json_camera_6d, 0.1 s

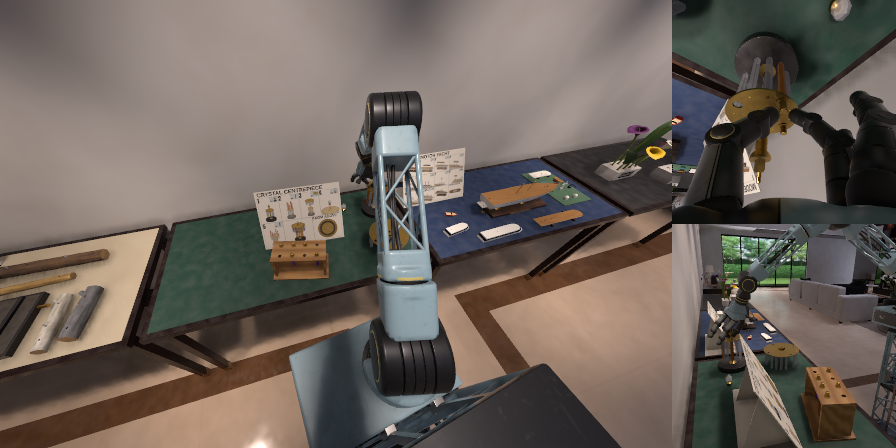R 183 -223 1218, 18 38 91, -78 -51 37, 11, tips 0 -18 176, 30 94 177, 0 16 178, -30 94 177. Base. Head -22 48. Camera 963, 0 -67 -74
{"arm": {"position": [0.183, -0.223, 1.218], "rotation": [-0.601, 0.773, -0.202, -0.779, -0.509, 0.367], "gripper": 0.011, "thumb": [0.000, -0.018, 0.176], "index": [0.030, 0.094, 0.177], "middle": [0.000, 0.016, 0.178], "ring": [-0.030, 0.094, 0.177]}, "base": [0.000, 0.000, 0.000], "head": [-0.385, 0.837]}

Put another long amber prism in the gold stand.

{"arm": {"position": [0.182, -0.245, 1.192], "rotation": [-0.601, 0.773, -0.202, -0.778, -0.510, 0.367], "gripper": 0.022, "thumb": [0.000, -0.025, 0.176], "index": [0.030, 0.103, 0.172], "middle": [0.000, 0.023, 0.178], "ring": [-0.030, 0.103, 0.172]}, "base": [0.000, 0.000, 0.000], "head": [-0.385, 0.837]}
